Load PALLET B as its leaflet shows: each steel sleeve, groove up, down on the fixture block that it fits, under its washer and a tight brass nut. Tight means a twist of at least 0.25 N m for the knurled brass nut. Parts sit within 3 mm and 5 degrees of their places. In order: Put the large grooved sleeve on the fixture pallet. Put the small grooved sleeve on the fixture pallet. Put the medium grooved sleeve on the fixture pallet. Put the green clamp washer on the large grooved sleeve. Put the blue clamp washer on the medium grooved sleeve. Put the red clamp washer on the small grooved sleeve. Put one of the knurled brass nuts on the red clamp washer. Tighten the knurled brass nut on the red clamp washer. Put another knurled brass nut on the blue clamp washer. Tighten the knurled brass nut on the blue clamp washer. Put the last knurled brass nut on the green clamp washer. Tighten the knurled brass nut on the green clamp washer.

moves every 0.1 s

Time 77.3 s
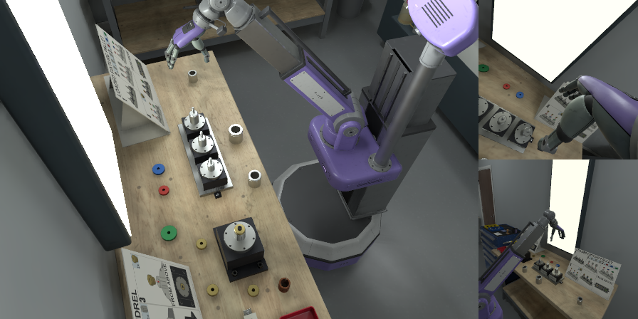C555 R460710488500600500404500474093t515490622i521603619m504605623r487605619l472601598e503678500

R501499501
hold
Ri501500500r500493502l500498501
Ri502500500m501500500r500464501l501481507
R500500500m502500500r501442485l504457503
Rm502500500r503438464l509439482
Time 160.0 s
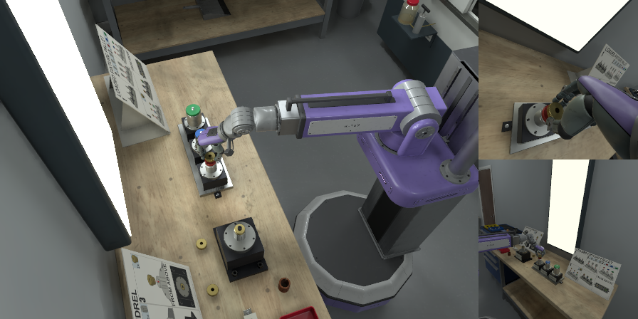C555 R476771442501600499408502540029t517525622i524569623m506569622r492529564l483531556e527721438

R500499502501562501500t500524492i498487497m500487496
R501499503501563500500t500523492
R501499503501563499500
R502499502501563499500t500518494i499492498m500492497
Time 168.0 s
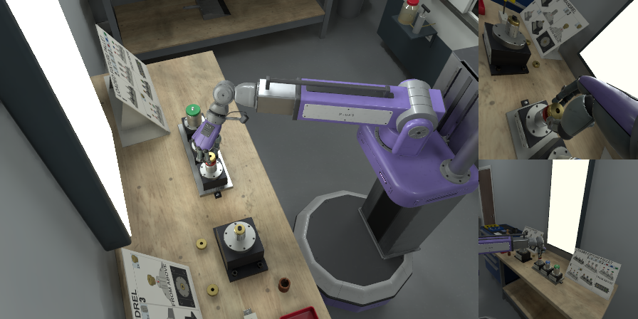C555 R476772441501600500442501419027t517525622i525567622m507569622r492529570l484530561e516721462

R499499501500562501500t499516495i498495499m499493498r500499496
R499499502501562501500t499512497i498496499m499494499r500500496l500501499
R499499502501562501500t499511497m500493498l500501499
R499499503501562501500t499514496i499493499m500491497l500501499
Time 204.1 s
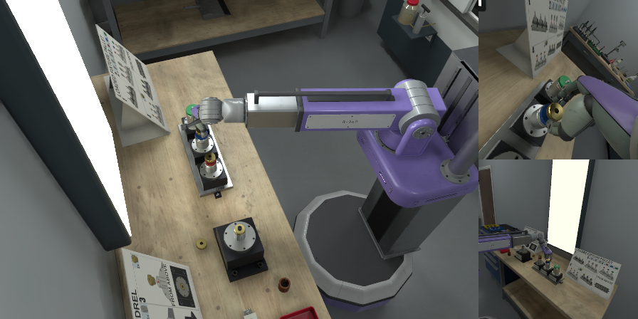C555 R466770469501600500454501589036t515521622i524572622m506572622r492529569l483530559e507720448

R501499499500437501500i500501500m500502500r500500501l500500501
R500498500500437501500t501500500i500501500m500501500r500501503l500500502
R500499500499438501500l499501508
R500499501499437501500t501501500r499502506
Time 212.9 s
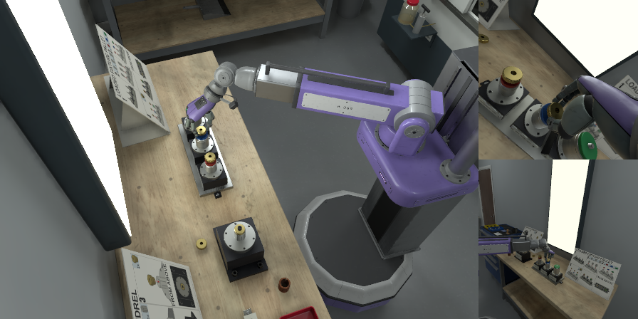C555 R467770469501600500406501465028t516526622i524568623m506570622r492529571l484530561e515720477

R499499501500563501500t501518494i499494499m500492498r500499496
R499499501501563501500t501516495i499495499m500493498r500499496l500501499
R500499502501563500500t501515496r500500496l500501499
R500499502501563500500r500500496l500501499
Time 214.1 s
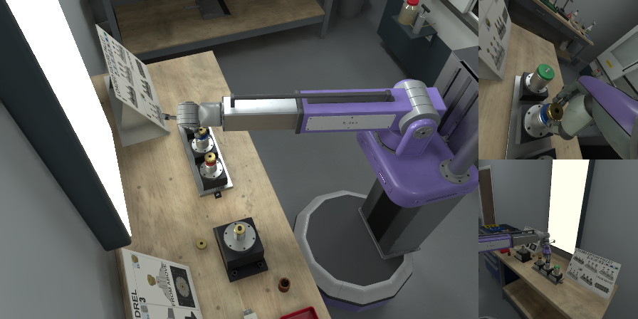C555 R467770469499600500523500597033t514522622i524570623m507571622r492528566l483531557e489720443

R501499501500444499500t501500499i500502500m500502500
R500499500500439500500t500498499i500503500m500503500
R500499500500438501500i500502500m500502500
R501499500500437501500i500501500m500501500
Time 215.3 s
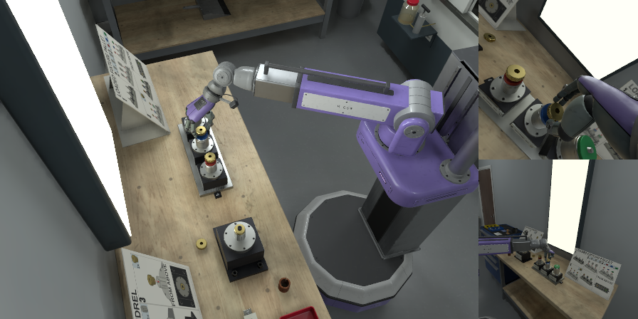C555 R467770469500600502418501442036t515522621i524573623m507573622r491531578l482532569e512720481

R500499500498475500500t500499500i500497500m500496500
R501499500i500497500m500496500
Ri500497500
Rt501515496i499495499m499495498r500499498l501500499
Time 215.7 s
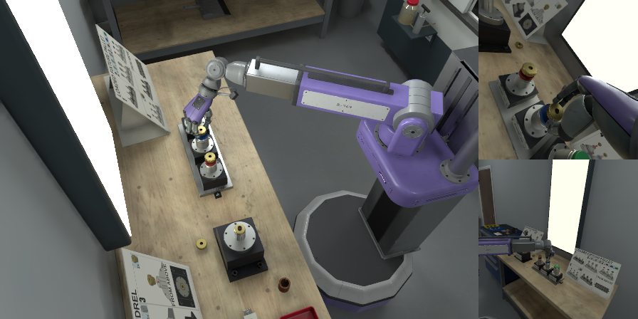C555 R467770469500600500433500426033t515521622i524569623m507570623r491532578l482532570e507720485

R500499501500504500500t502522494i499492499m499491497r500499496l501499496
R500500501500523500500t502523493i499492498m499490496l502499496
R500499500500544500500t502524492i499489498m500489496r500499496l502499496
R500499500500557501500t502526491i498488497m500488496r500499496l502500496
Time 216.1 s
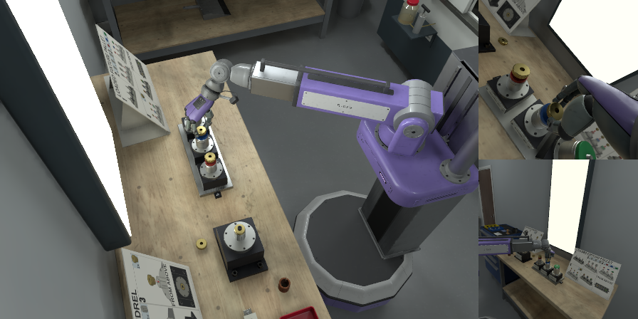C555 R467770469501600500415501448028t515525621i524568623m506568622r491531575l483531566e512720481

R500499500501560501500t503528489i498486496m500486495r500499496l501499496
R500499501501562501500t504530488r500499496l501499496
R500499501501563501500t504532487i498483496m499483494r500499496l500499496
R500499501501563501500t503530488i498484496m499484494r500499496
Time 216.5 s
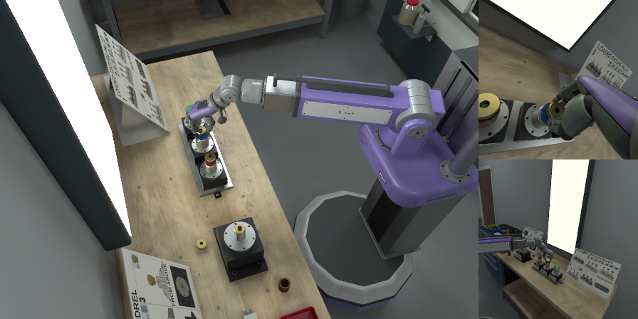C555 R467770469501600499403501526027t515526621i524568622m506568622r492529571l484530560e519720463

R500499501501563500500t503527490i498485497m500485495r500499496l500500498
R500500502501563500500t502524492i498488497m501488496r500499496l500501498
R501500502501562500500t502520494i498490498m501490497r500500496
R501500502501563499500t501517495i498492498m500492497r500500496
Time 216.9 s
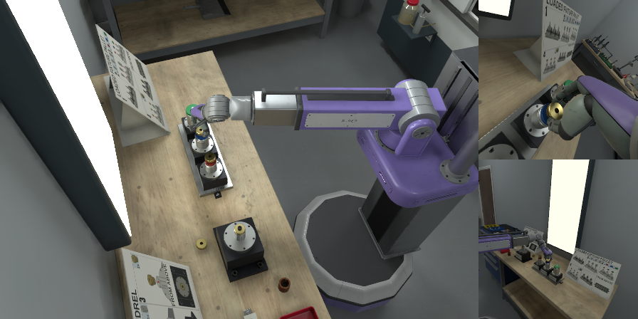C555 R467770469499600499454501589028t515525621i524568623m507568622r492528567l483531557e508720448

R501500502501563499500t501512497i499495499m500494498r500500498
R502500502500563499500t500505499i500498500m500498500r500500501
R502499501500554499500t500499500i500501500m500501500
R501499501500518498500i500501500m500502500
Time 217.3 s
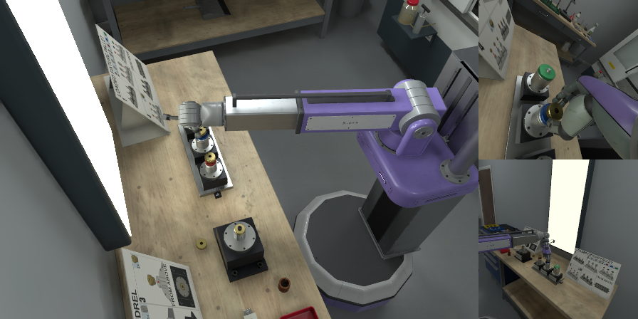C555 R467770469498600499525501597030t515523622i524568623m507569623r492528566l483531557e487720444

R500500501501478498500i500502500
R501500501500450499500t501500500i500502500m500502500
R501499500500441500500t500498500i500504500m500503500
R501498500500438500500t500496500i500504500m500504500r500500503l500499504
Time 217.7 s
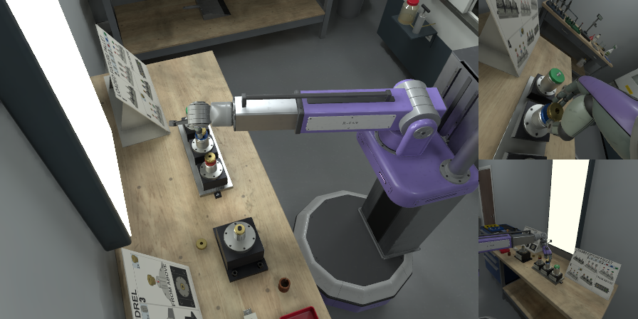C555 R466770469501600499486501599035t515521622i524571623m507572623r492528567l483531557e499720444

R501498500500437501500t500497500r500501506l499500504
R501499500500436501500t500499500i500502500r500501506l499501509
R501499500500438502500t500501500r500502507
R500499500500438501500l500501507
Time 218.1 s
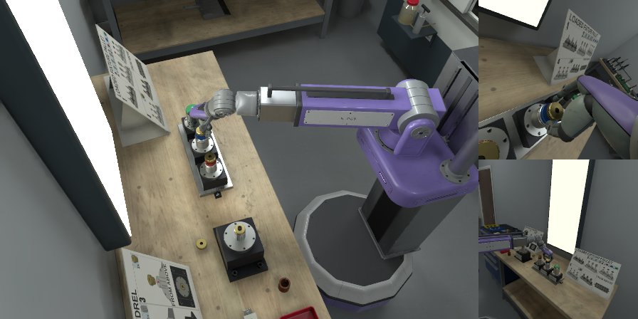C555 R467771469502600500417501556040t515519622i524574623m507575623r492529574l482531565e516720456

R500499500499437501500l500501502
R500498501499438501500r499501502l500501504
R501498501499438501500l500501502
R501498500498438501500
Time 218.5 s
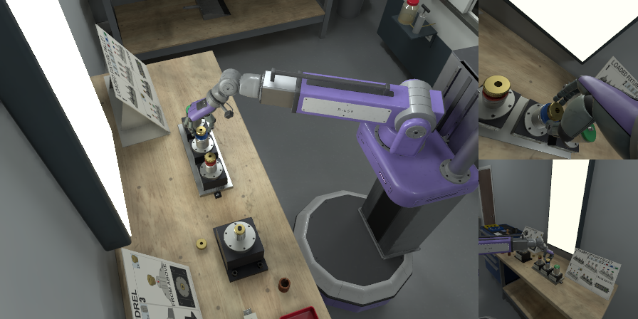C555 R467770469501600502403502476040t515520622i524575623m507575623r491531578l482532569e517720474

R500499500498438501500t500502500i500499500m500499500l500500502
R500499500498440500500t500505500i500495500m500495500
R500499500498446500500t500508500i500492500m500492500
R501498500498464500500t500501500i500497500m499500500
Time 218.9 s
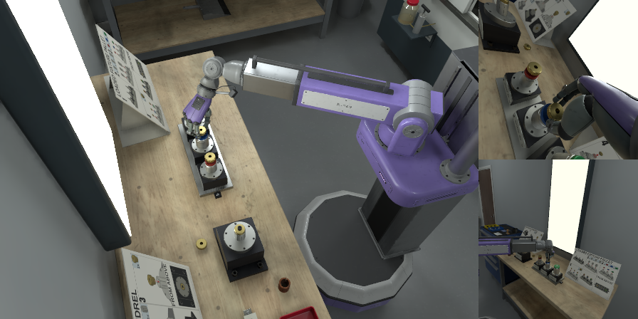C555 R467770469500600501448501415032t516523622i524570623m507570623r491531579l482532570e503720487

R500499500499484500500t500511497i499498500m499497499r501499497l501500499
R500499500t501527490i498491498m499489496r501499496l501499497
R500499500t504541480i497481495m499481492l501499496
Rt504541479i498480494m500481492r500499496l501499496
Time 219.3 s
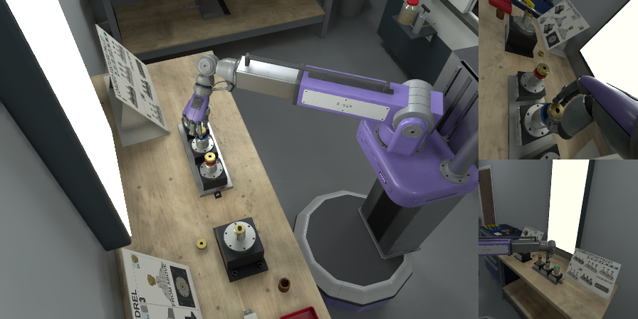C555 R467770469500600500460500408028t517526621i523569623m505569622r492531576l483531567e499720489

R499498499500507500500t503542478i497477493m500478491r500499496l502499496
R499498499500521500500r500499496l501500496
R499499499500536500500i497478493r500499496l501500496
R499499500499547500500i498479493r500499496l501499496
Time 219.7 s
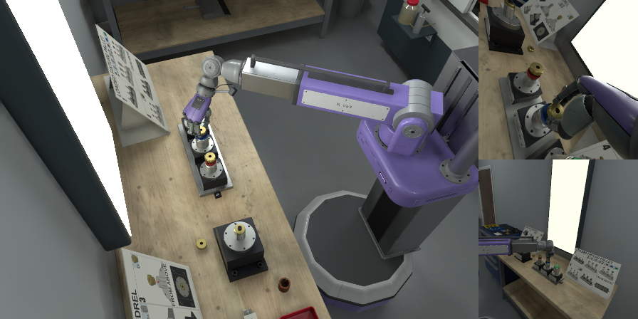C555 R467770469500600500440500420027t517526622i523568623m507569622r492529572l484531562e505720486

R499499500500552500500t504540479i498480494m498480491r500499496l501500496
R499499501500554501500t504538481i497482495m498481492r500499496l500500497
R499499501501554501500t504537482i497483495r500499496
R499499502500552501500t503536483m501482492r500500496l500500498
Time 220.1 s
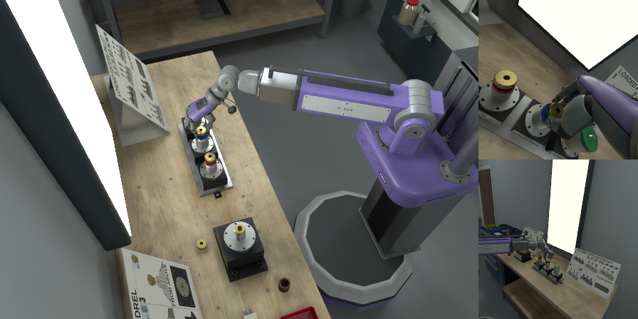C555 R467770469501600500402501479027t517526621i524568623m505569622r492528568l484531558e517720474

R499498502500550501500t502535484i497483495m501482493
R499498502500545501500
R500498502501540500500t502535484m499483493r500500497
R500499502501535500500t502535484i497484495
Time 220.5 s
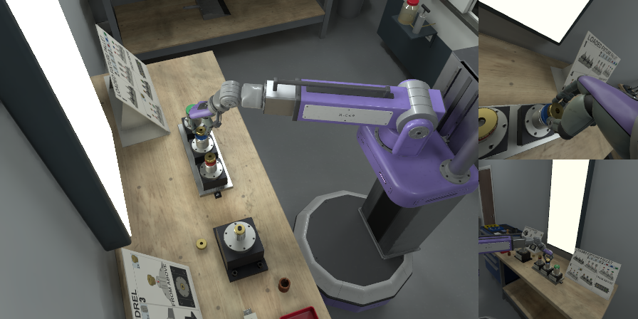C555 R466770469500600499408500539027t516526622i524567622m506569622r492528565l484531556e519720460

R500499502501531500500t503534485i497484496r500501498
R501499503500529500500
R501499504500526499500t506535484
R502499504500524499500
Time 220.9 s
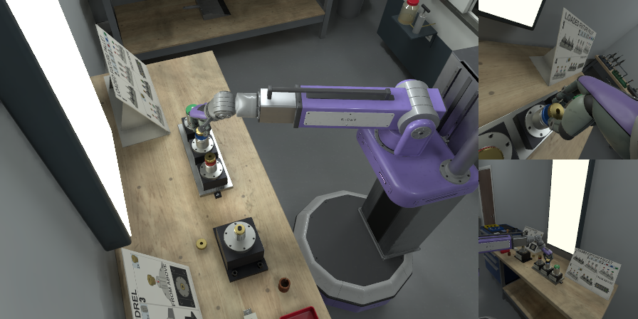C555 R466770469499600500430500571027t513526622i524567623m506569622r492529564l484531556e514720452

R502499504500519499500t507534485i498486496
hold
Rt509533486i498487496m499483493
hold
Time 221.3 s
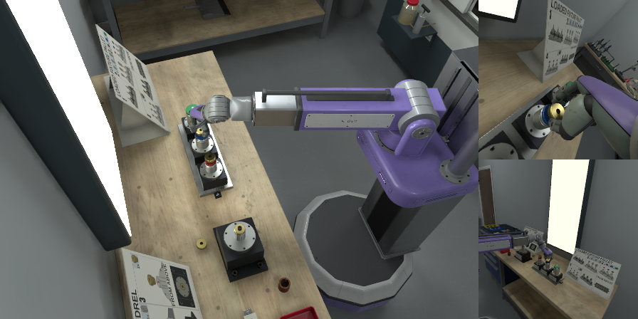C555 R466770469499600500442500582027t512525622i524566622m506569622r492529564l484531556e511720449

Rt510533486
R503499503500502500500t510534485
R503499503500507500500t510535484i497486496m499482493
R502499503500513499500
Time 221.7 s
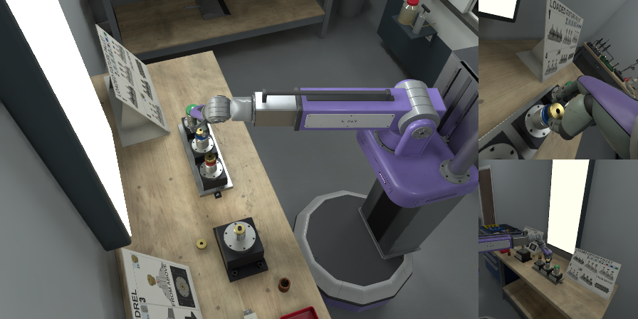C555 R466770469499600500444499583027t513526622i524566622m506569622r492529564l484531556e511720449

R502499503500514499500t510536483i497485496m499481492
R503499504500512499500
R503499504500508499500t511537483
Rt511536483
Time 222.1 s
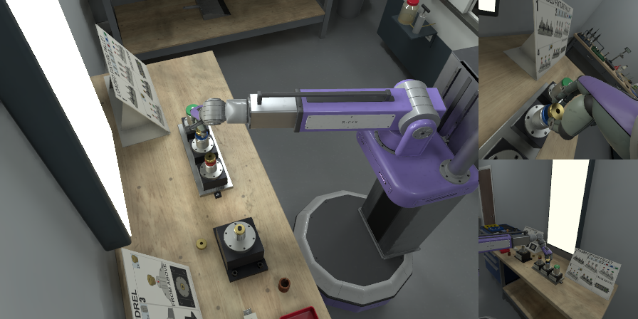C555 R466770469499600500457500590027t514525622i524566622m505569622r492529564l484531556e507720447

hold
hold
R502499503500507499500t510535484i497486496m501483493
R502499503500513499500
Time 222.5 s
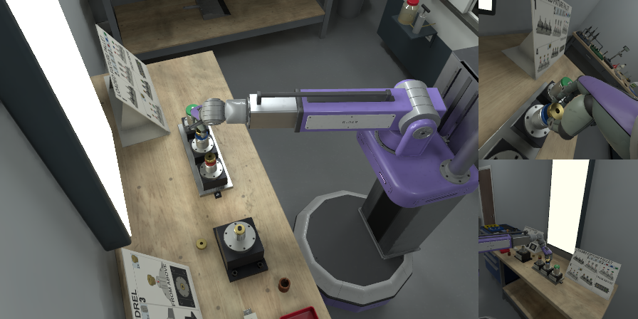C555 R466770469500600500459500591027t515525622i524566622m505568622r492529564l484531556e507720446

R502499502500515500500
R502499502499512500500
R502499503499508499500
hold
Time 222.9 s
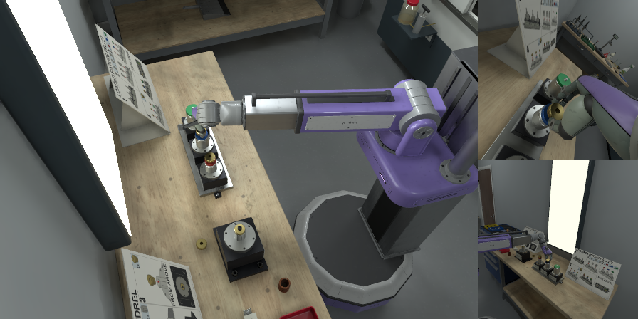C555 R466770469499600500473500596027t513525622i524566622m506569622r492529564l484531556e503720445

R502499502500502499500t513535484m499483493
hold
hold
R503499503500499499500t508518494i498493498m499491497
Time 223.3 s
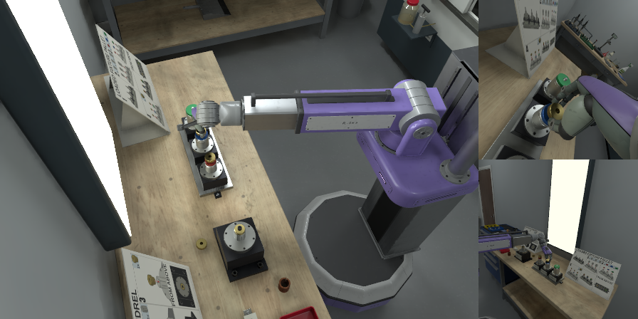C555 R466770469499600500473499596027t513525622i524566622m506569622r492529564l484531556e503720445

R503499503499497499500t499500500i500499500m501500500r500500499
R503499503499495499500i500501500m500501500r500500501
R502499502499495500500t499500500r499500500
R502500501500494500500t500501499i500501500m500502500r500500499
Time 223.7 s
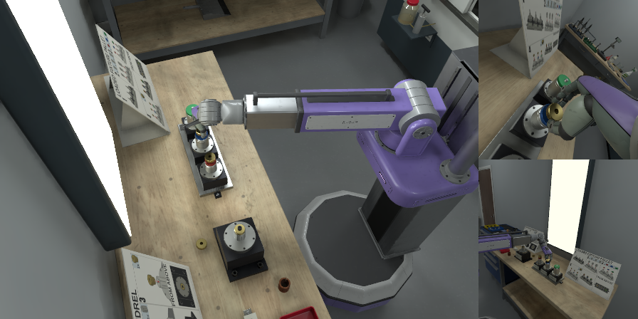C555 R466770470499600500467500595032t513522622i525568623m506570622r492529565l484531556e505720446

R502498501500494499500t500501499i500501500r500500499
R502491500500493499500t500497499i500505500m500505500r501500500l500500501
R501481498499490500500t501493499i499511500m500508500r500500503l500500506
R501473490500483500500t502492500i499511500m500508500r499501509l500499507
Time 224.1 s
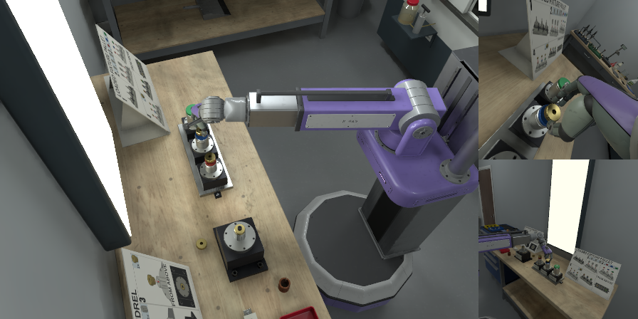C555 R467767469500600500458500591039t513519621i525573623m506575623r493529566l483530557e507718447

R502471479500475500500t501496500i499506500l499501509
R502480462500467500500m500501500r499501506l499501505
R502493449499461500500t500502500r499502505l500501503
R502507442499457500500r500501503l500501502
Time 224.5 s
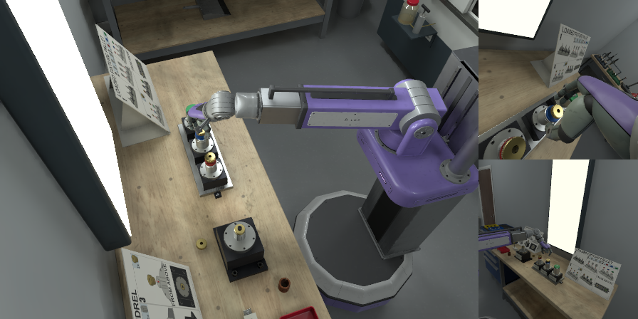C555 R467759456500600500426500567049t514515621i524579623m506579623r492530575l482531565e515711443

R503515440499455500500r500501503l500501505
R503519440499455500500
R503521441499456501500
R502521442499456501500l500501502
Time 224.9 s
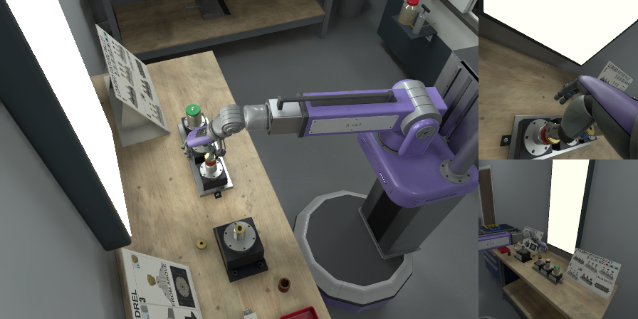C555 R468766433500600501401500514047t515516621i524579623m506579623r492531578l482532570e521717436

R503522441499455500500
R502521442499456500500
R502522443498456500500
R502522442498456499500
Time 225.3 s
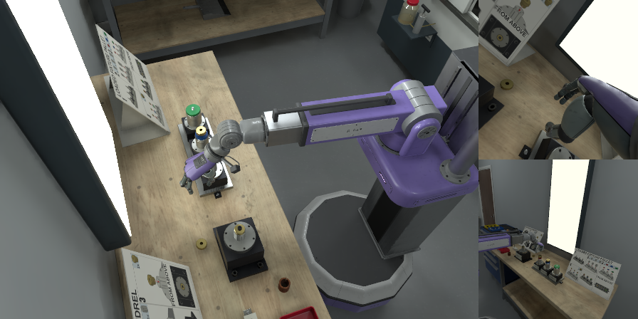C555 R469774410500600502410500456047t515516621i524579623m506579623r492531578l482532570e517724430

R502523443498456499500
R502525443499456499500
R502529445498457500500
R502533453498462500500
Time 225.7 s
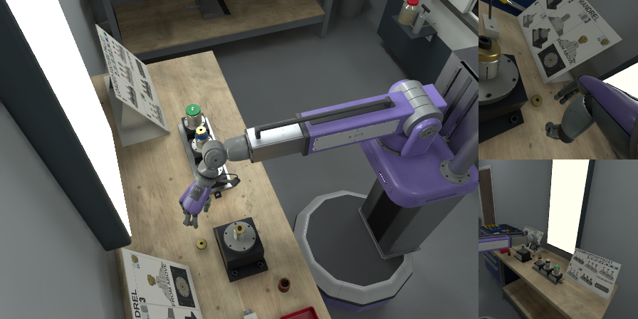C555 R470784388500600501450501414047t515516621i524579623m506579623r492531578l482532570e505732420

R502536462499468499500
R502532476499477499500
R501525489499485499500
R501514499
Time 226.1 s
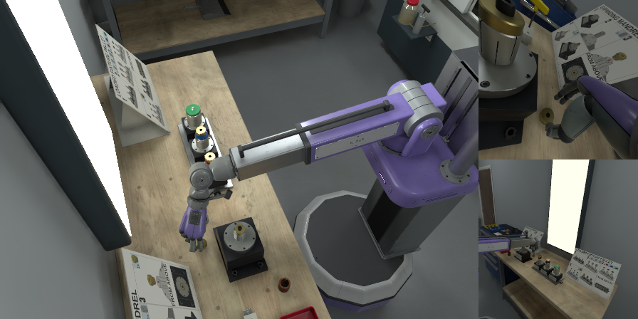C555 R470796377500600500481500402047t515516621i524579623m506579623r492531578l482532570e496742412

hold
R501500501
hold
hold
R501503501
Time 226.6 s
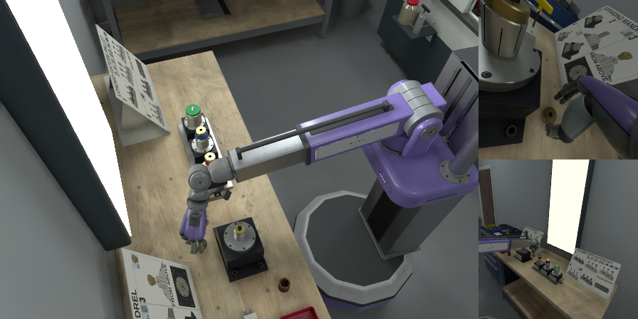C555 R470798377500600500483500401047t515516621i524579623m506579623r492531578l482532570e495744413

R501507501
R501510501
R500510501i500498500m500499500
R500510501t500504500i500495500m500495500
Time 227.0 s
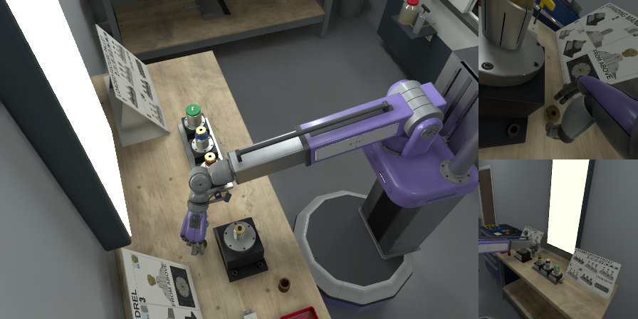C555 R470802377500600500483500401047t515516621i524579623m506579623r492531578l482532570e495747413

R500508501t500508500i500492500m500492500
R501505501t500510500i500490500m500490500
Rt500508500i500491500
Rt500496500i500497500
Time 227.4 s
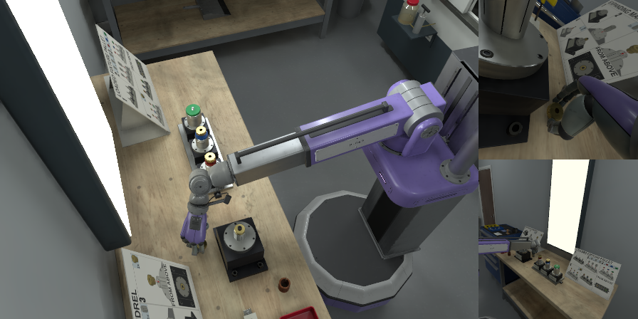C555 R470804378500600500483500402032t515523622i524570623m506570623r492531578l482532570e495749413

Rt501505499i500499500m500496499
Rt503523492i499490498m499488496r500499496l501499497
Rt505540482i498482494m499482492l501499496
Rt506542479i497479493m499479490r500499496l502499496
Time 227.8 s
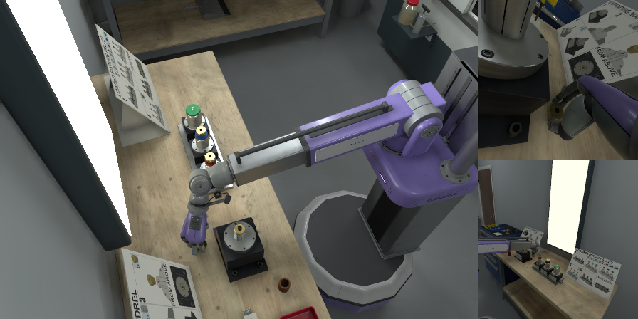C555 R470804378500600500483500402027t515526621i524568622m506569623r492530576l482531567e495749413

R501499502t505541479i497477492m499477489r500499496l502499496
Ri496477493r500499496l502500496
Rm500477490r500499496l501499496
Rt505538481i496478493m501479491r500499496l501499496
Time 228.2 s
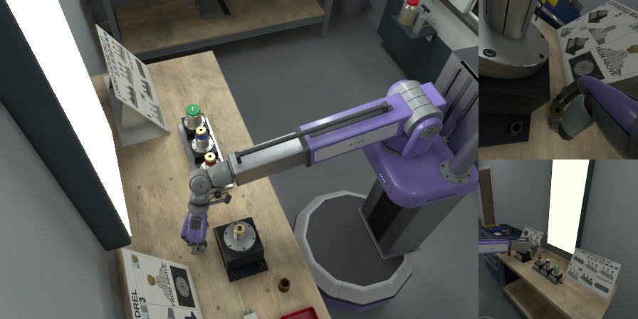C555 R470804378500600500483500402027t515526621i523568623m505568622r492529572l484530562e495749413

Rt505536483i498478494m501480492r500499496l500499496
Rt504534485i498480494m501481492r500499496
R500494501t503531487i497482495m502483493r500499496
R500487503500501500500t503529489i497484496m501484494r500499496l500501499
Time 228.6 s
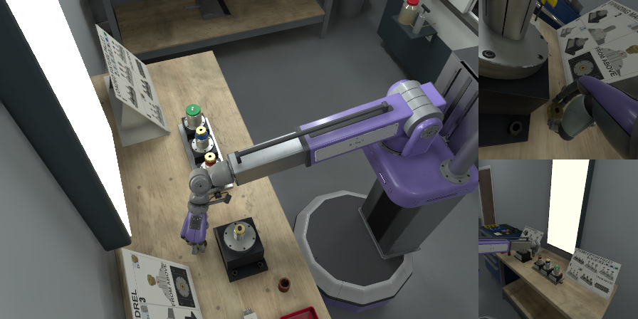C555 R470803378500600500483500402027t514525621i524567623m506568623r492528568l484530559e495749413

R498478511500502500500t503528489i497485496m500485494r500500496l500501499
R495473525500504500500t503527490i498486496m500486495
R489471539500506500500t503526491l500501499
R484474548500508500500r500501498
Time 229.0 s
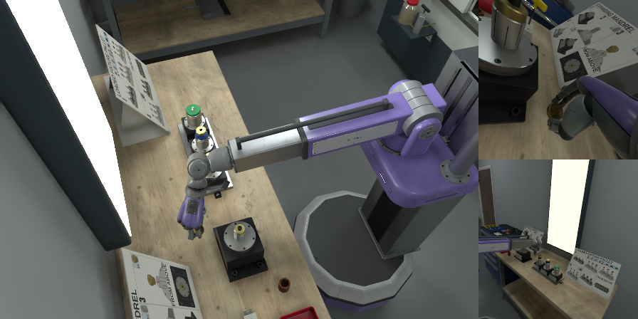C555 R467794388500600500477500403028t514525622i525567623m506568623r492528565l483531557e495741420

R479476553500509500500t503527490r500501498
R477479555500509500500t504529488i497486496m499485494r500501498
R477480556500510500500t504531488i497485496m499484494
R478481556500510500500t504532487i497484496m499483494
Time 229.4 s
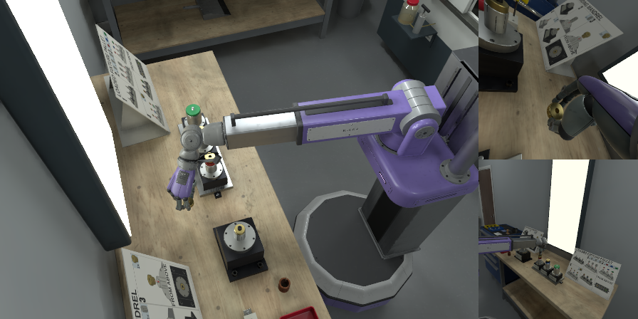C555 R458786409501600499464500407027t514525621i524567622m506568623r492529564l483531556e490734437

R480480556501510500500t505534485i497483495m500482492
R482480557501510501500t505533486i497482495
R486480558501510501500t504532486i497483495m500483492
R491480559500510500500t504531487m499483493
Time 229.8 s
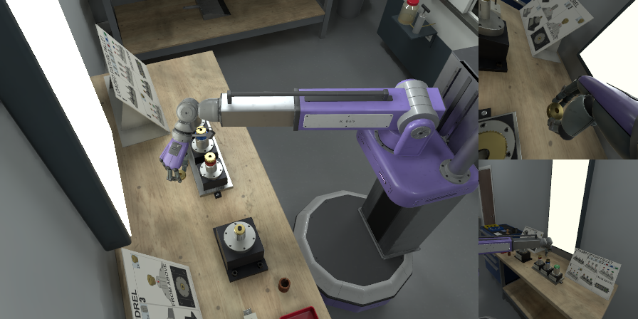C555 R451779431500600500452500412027t514525621i524567623m506568623r492529564l483531556e486728455

R496480559500510500500
R500480559500510500500
R505480559501509500500t504530488i497484496m500484494
R508480559501509500500
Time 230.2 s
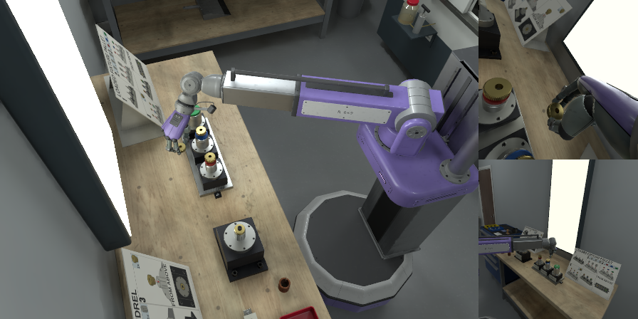C555 R451771455500600500441500419027t514525622i524567623m505568623r492529564l483531556e488722473

R511481558501510500500
R513481558500510500500t504529489i498484496
R514482559500510500500t504528489i498485496m500485494
R513483560500509500500
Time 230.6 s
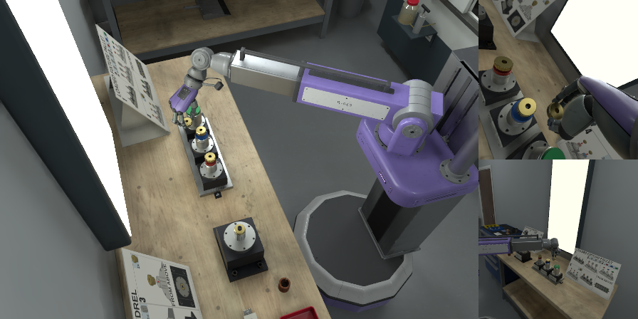C555 R455764477500600499431499428027t514525622i524567623m506568623r492529564l483531556e495716491

R511486556501509500500t503527490
R508492549501507500500m500486495
R505500536501505500500
R502507521501503500500i497486496
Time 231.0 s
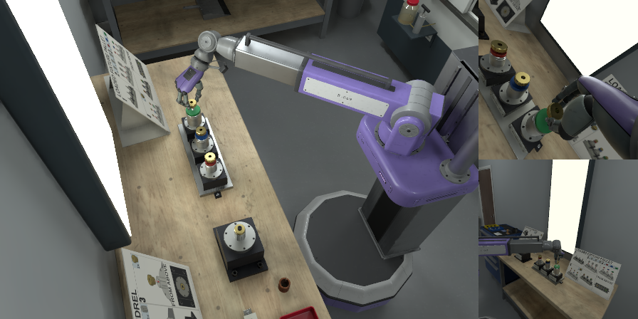C555 R457763495500600500425500434027t514525622i524567623m506568623r492529564l483531556e499713506

R501509509500502500500t503526490
hold
hold
R501499499501500500500t504529489i498484496m500484494
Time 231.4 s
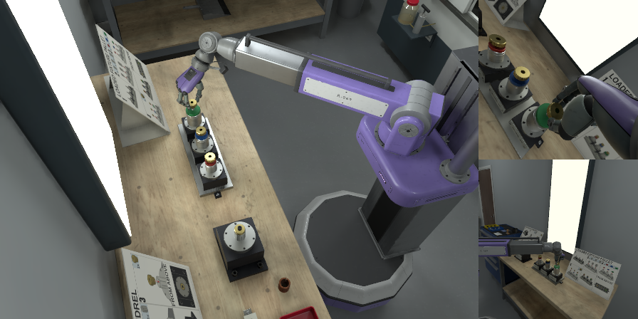C555 R457765496500600499424500435028t514525621i523568623m505568623r492529564l483531556e500716508

Rt504530488
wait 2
Rt503529489
R501498499
hold
